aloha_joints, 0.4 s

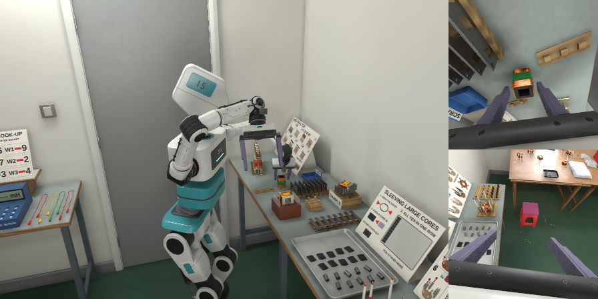R joints 153 24 -117 95 109 -113 114, 430 -257 466, 27 -58 -77, -91 -42 0, 128. L joints 85 66 -100 111 70 -102 -26, 372 439 62, -15 45 -88, -95 -31 0, 66. Torso joints 355. Base. Camera 728 -1478 1060, -33 86 -38, 94 33 -5
[1.477, 1.155, -1.753, 1.929, 1.224, -1.780, -0.456, 0.52, 2.671, 0.426, -2.046, 1.659, 1.907, -1.965, 1.996, 1.00, 0.355, 0.000, 0.000, 0.000]

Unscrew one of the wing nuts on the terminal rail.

[1.608, 1.387, -1.614, 2.051, 1.380, -1.849, -0.612, 0.47, 2.672, 0.425, -2.045, 1.659, 1.908, -1.966, 1.996, 1.00, 0.355, 0.000, 0.000, 0.000]
